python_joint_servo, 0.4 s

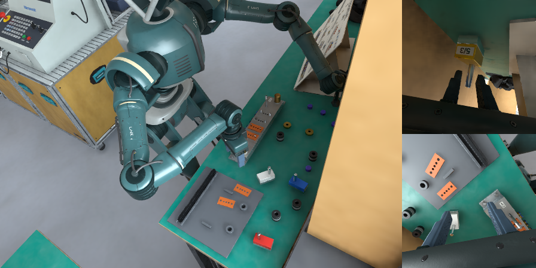R joints 71 53 -79 126 -101 93 14, 358 -188 131, 1 0 -100, -84 54 0, 65. L joints 79 24 -119 58 -143 81 123, 634 379 60, 39 79 -47, -90 44 0, 26. Torso joints 391. Base. Camera 670 -676 961, -43 48 -76, 86 49 -17
right.servo_j([1.247, 0.931, -1.377, 2.195, -1.770, 1.624, 0.238])
right.gripper.move(0.065)
left.servo_j([1.376, 0.417, -2.072, 1.014, -2.498, 1.412, 2.150])
left.gripper.move(0.026)
torso.move(0.391)
base.move(0.000, 0.000, 0.000)

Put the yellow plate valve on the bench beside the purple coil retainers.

right.servo_j([1.171, 1.215, -1.396, 2.124, -1.800, 1.470, -0.600])
left.servo_j([1.376, 0.416, -2.072, 1.010, -2.497, 1.410, 2.146])
left.gripper.move(0.000)
